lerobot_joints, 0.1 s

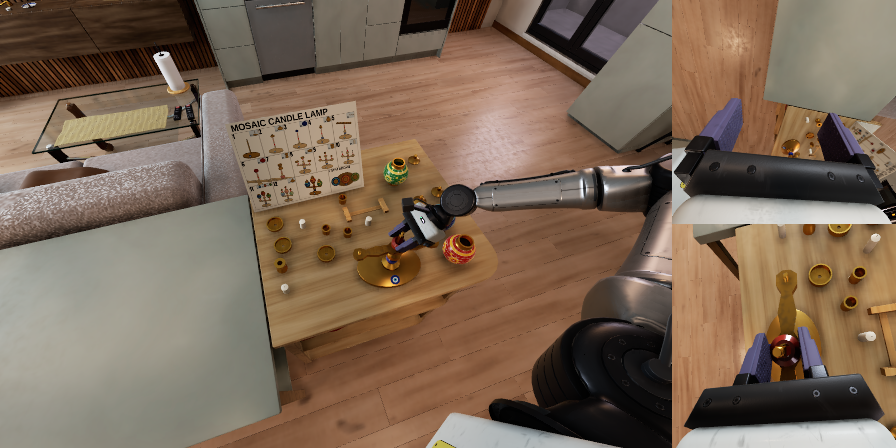R joints 72 94 -107 120 124 -31 106, 343 -384 167, 29 64 -71, 91 -41 0, 34. L joints 116 64 -96 118 108 -99 124, 420 310 445, 0 0 -100, 93 -36 0, 94. Torso joints 394. Base. Camera 212 -46 750, 40 -36 -84, -66 -75 0
{"right_j1.pos": 72.4, "right_j2.pos": 94.2, "right_j3.pos": -107.4, "right_j4.pos": 120.0, "right_j5.pos": 123.9, "right_j6.pos": -30.8, "right_j7.pos": 105.8, "right_grip.pos": 37, "left_j1.pos": 116.1, "left_j2.pos": 63.9, "left_j3.pos": -96.3, "left_j4.pos": 118.5, "left_j5.pos": 108.3, "left_j6.pos": -99.5, "left_j7.pos": 124.3, "left_grip.pos": 100, "t1.pos": 394.2, "forward.pos": 0.0, "left.pos": 0.0, "turn_left.pos": 0.0}

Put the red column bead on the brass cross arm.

{"right_j1.pos": 71.6, "right_j2.pos": 93.3, "right_j3.pos": -108.1, "right_j4.pos": 119.1, "right_j5.pos": 124.9, "right_j6.pos": -29.6, "right_j7.pos": 104.1, "right_grip.pos": 0, "left_j1.pos": 116.1, "left_j2.pos": 63.9, "left_j3.pos": -96.3, "left_j4.pos": 118.5, "left_j5.pos": 108.3, "left_j6.pos": -99.5, "left_j7.pos": 124.3, "left_grip.pos": 100, "t1.pos": 394.2, "forward.pos": 0.1, "left.pos": 0.1, "turn_left.pos": 0.0}
